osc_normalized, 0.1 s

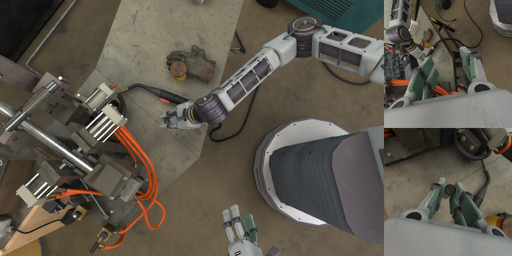R 697 -338 114, 64 -9 -76, -15 -99 0, 20. L 540 10 269, -8 -73 -68, -56 60 -57, 60. Camera 639 -174 1082, -2 -13 -99, -98 20 0

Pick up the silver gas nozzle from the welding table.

[-0.034, 0.142, -0.042, 0.006, -0.002, 0.018, 1.00, 0.014, -0.020, -0.030, 0.061, -0.089, -0.044, -0.08]
